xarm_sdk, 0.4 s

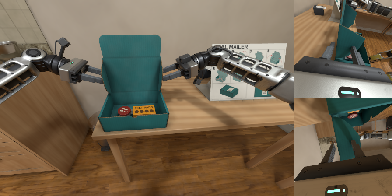R 513 -129 953, 5 94 -34, -100 3 -7, 51. L 521 125 953, -1 -94 -34, -100 4 -6, 51. Base. Head -7 36. Camera 127 -11 1120, 80 -10 -59, -12 -99 0
right.set_servo_cartesian([512.7, -128.9, 953.3, -168.8, 69.6, -81.3])
right.set_gripper_position(398)
left.set_servo_cartesian([521.1, 125.2, 953.2, -169.5, -69.7, -101.9])
left.set_gripper_position(398)
base.move(0.0, 0.0, 0.0)
head.move(-7.0, 36.2)

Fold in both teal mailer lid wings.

right.set_servo_cartesian([520.3, -82.5, 953.2, -169.0, 69.6, -81.9])
right.set_gripper_position(172)
left.set_servo_cartesian([525.5, 78.5, 953.4, -169.4, -69.6, -102.1])
left.set_gripper_position(175)
head.move(-6.8, 36.2)
